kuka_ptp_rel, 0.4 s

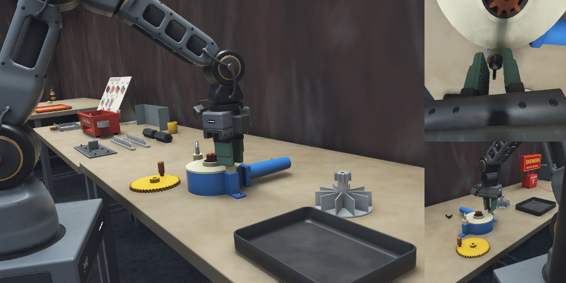R joints -12 18 109 0 53 61, 472 85 80, 0 0 -100, 76 65 0, 22. Torso joints 412. Base. Camera 353 -709 279, 10 98 -20, 99 -12 -8

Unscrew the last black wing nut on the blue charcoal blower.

PTP_REL {A1 -0.03, A2 0.02, A3 -0.03, A4 0.00, A5 -0.03, A6 -1.98}
GRIP(0.0)
